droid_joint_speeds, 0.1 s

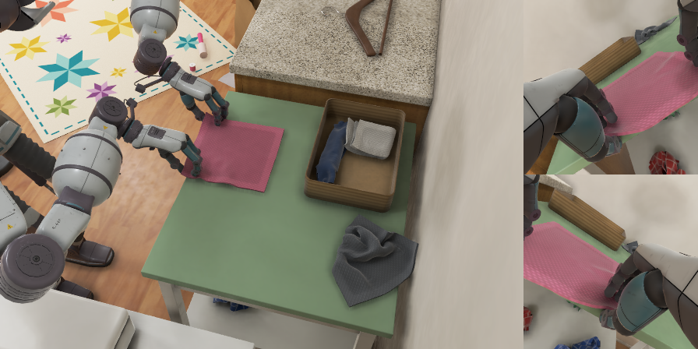R joints 86 35 -92 133 -2 -99 92, 581 7 20, 36 0 -93, 93 -2 36, 24, tips 22 37 153, 30 80 154, 6 81 154. L joints 111 67 -118 138 -4 -64 99, 589 205 20, 35 -4 -94, -93 10 -35, 24, tips 22 -36 153, 30 -80 155, 6 -81 155. Torso joints 407. Camera 1004 -855 1079, -16 63 -76, 97 23 -1

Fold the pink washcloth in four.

[0.10, -0.03, 0.06, -0.05, 0.47, -0.03, -0.05, 0.86, -0.010, -0.104, 0.027, 0.000, 0.059, 0.018, 0.000, 0.036, 0.008, 0.20, -0.05, 0.01, -0.06, 0.65, 0.09, -0.27, 0.93, 0.008, -0.073, -0.027, 0.000, 0.057, -0.017, 0.000, 0.033, -0.007, 0.008]
